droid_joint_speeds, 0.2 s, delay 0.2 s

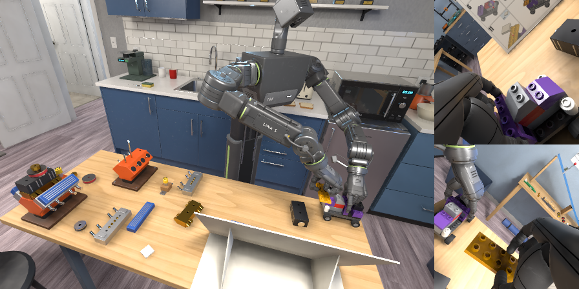R joints 99 50 -117 97 94 -32 -1, 558 -179 1042, 0 0 -100, 70 71 0, 16, tips 14 19 91, 14 58 93, 5 38 53, -9 36 47, -18 35 43. L joints 47 19 -63 81 43 -55 9, 558 1 917, 1 1 -100, -72 69 0, 37, tips 13 -7 104, 13 -77 105, 5 -38 53, -8 -36 47, -18 -35 43. Torso joints 841. Base. Camera 839 -728 1508, -75 42 -51, 47 88 4

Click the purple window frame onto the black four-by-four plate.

[0.03, 0.02, -0.02, 0.06, -0.06, 0.00, 0.06, 0.98, 0.000, 0.000, 0.000, 0.000, 0.000, 0.000, 0.000, 0.000, 0.000, 0.000, 0.000, 0.000, 0.000, 0.000, 0.000, 0.02, 0.05, 0.02, 0.13, 0.00, -0.09, 0.05, 0.54, -0.005, 0.132, 0.020, -0.006, -0.134, 0.010, 0.000, 0.000, 0.000, 0.000, 0.000, 0.000, 0.000, 0.000, 0.000, 0.000, 0.000, 0.000, 0.00]
